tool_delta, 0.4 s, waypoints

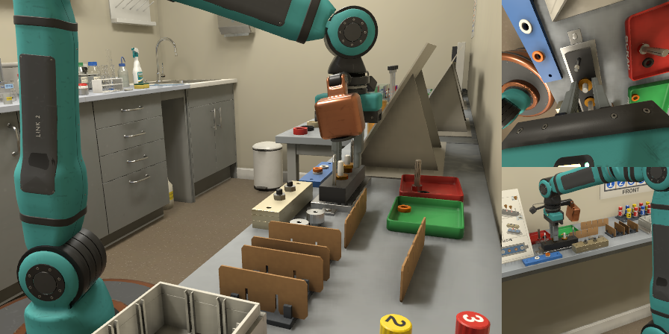R 171 184 772, 0 100 0, 90 0 -43, 25. Camera 244, -1 24 97, 100 4 0

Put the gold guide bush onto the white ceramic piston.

R500500510500500500495
